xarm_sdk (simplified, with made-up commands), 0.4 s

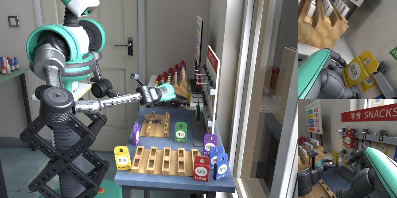R 463 -42 180, -5 76 -65, 78 44 45, 42, tips 15 7 124, 15 86 125, 6 44 74, -10 40 66, -21 39 60. L 579 203 72, 97 2 -26, 2 -100 0, 30, tips 15 -16 124, 15 -77 125, 6 -45 63, -10 -42 57, -22 -42 51. Base. Camera 528 -1213 583, -11 94 -33, 99 11 0
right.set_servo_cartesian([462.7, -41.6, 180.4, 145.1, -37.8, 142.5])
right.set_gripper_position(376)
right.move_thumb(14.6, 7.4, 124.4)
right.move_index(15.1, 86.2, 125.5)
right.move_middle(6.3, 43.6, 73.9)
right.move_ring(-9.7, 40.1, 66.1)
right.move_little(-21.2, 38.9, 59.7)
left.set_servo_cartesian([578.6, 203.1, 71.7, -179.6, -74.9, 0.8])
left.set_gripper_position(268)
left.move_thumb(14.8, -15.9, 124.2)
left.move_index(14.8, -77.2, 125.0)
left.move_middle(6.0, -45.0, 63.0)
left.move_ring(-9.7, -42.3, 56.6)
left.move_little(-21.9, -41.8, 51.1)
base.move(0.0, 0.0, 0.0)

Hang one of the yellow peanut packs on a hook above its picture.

right.set_servo_cartesian([462.7, -41.5, 180.4, 145.1, -37.8, 142.5])
right.set_gripper_position(378)
right.move_thumb(14.6, 8.4, 124.4)
right.move_index(14.7, 86.5, 125.4)
right.move_middle(6.3, 44.0, 73.6)
right.move_ring(-9.8, 40.2, 65.3)
right.move_little(-21.0, 39.3, 59.2)
left.set_servo_cartesian([598.0, 204.8, 67.0, -179.6, -74.9, 0.8])
left.set_gripper_position(133)
left.move_thumb(15.9, -30.9, 122.1)
left.move_index(16.1, -63.5, 123.0)
left.move_middle(6.0, -45.1, 63.0)
left.move_ring(-9.8, -41.6, 57.0)
left.move_little(-21.6, -41.8, 51.1)
base.move(0.1, 0.0, 0.0)
